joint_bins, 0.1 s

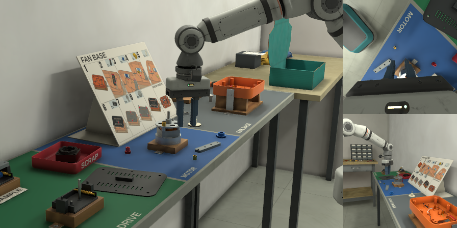R joints -49 37 75 0 68 80, 473 473 103, 0 0 -100, 52 85 0, 26. Torso joints 362. Camera -414 1533 498, 64 -72 -26, -74 -67 2

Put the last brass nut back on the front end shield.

127 127 130 128 127 114 59 128
